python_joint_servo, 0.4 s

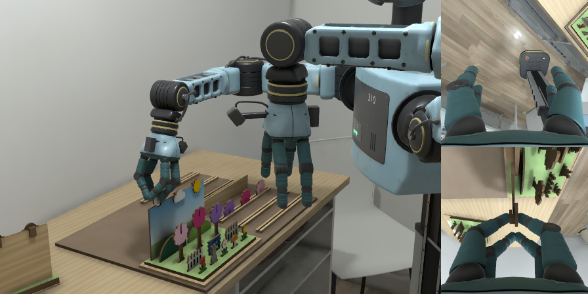R joints 88 33 -87 86 -91 71 91, 568 -75 177, 20 28 -94, -79 61 1, 6, tips 19 -12 130, 19 9 130, -19 6 130, -19 -3 130. L joints 0 124 20 119 -51 89 -56, 363 305 335, 0 0 -100, 0 -100 0, 112, tips 19 66 131, 19 -66 131, -19 -66 131, -19 66 131. Torso joints 746. Base. Camera 569 1188 676, -11 -95 -30, -99 12 -1
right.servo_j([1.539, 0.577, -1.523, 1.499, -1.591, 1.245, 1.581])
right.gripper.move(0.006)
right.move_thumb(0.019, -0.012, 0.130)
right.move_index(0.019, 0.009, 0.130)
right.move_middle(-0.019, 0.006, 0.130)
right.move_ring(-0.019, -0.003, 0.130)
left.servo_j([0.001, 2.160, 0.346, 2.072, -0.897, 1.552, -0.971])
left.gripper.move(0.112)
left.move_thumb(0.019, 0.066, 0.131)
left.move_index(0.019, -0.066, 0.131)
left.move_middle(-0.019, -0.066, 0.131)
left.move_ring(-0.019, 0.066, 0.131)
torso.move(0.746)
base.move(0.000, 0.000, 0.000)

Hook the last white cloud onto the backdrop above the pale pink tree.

right.servo_j([1.560, 0.461, -1.548, 1.347, -1.552, 1.365, 1.546])
right.gripper.move(0.000)
right.move_thumb(0.019, 0.013, 0.115)
right.move_index(0.019, -0.027, 0.102)
right.move_middle(-0.019, -0.030, 0.103)
right.move_ring(-0.019, 0.032, 0.101)
left.servo_j([0.002, 2.160, 0.347, 2.073, -0.897, 1.552, -0.970])
